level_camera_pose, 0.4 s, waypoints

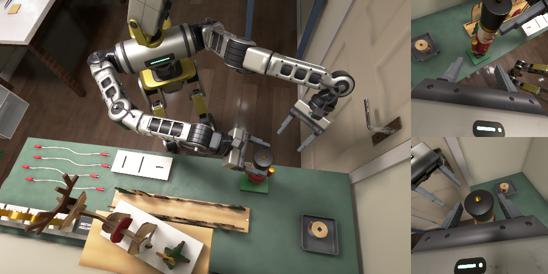R 109 665 221, 86 47 -19, -21 0 -98, 80. L 206 688 293, -50 75 -43, -65 0 76, 72. Base. Camera 941, -9 91 41, 100 10 0
R527666305586547481479500402080 L551672323450575457435500576072 B500500500

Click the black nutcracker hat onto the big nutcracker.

R515660308586547481479500402080
